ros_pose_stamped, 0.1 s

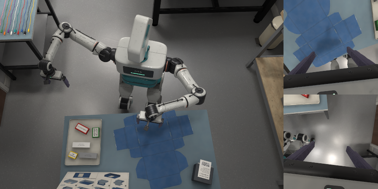R 274 -550 185, 0 0 -100, 0 -100 0, 128. L 457 130 230, 0 0 -100, 0 -100 0, 128. Base. Camera 855 120 1654, -38 -5 -92, -18 98 2
right_pose: {position: {x: 0.2738, y: -0.5501, z: 0.1852}, orientation: {x: -1.000, y: 0.000, z: 0.002, w: 0.001}}
right_gripper: {position: 0.1280}
left_pose: {position: {x: 0.4571, y: 0.1303, z: 0.2303}, orientation: {x: 1.000, y: 0.000, z: 0.000, w: 0.001}}
left_gripper: {position: 0.1280}
base: {forward: 0.0000, left: 0.0000, turn_left: 0.000}

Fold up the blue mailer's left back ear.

right_pose: {position: {x: 0.2737, y: -0.5502, z: 0.1852}, orientation: {x: -1.000, y: 0.000, z: 0.000, w: 0.000}}
left_pose: {position: {x: 0.4569, y: 0.1301, z: 0.2304}, orientation: {x: 1.000, y: 0.000, z: 0.000, w: 0.000}}
base: {forward: 0.0063, left: 0.0002, turn_left: 0.114}
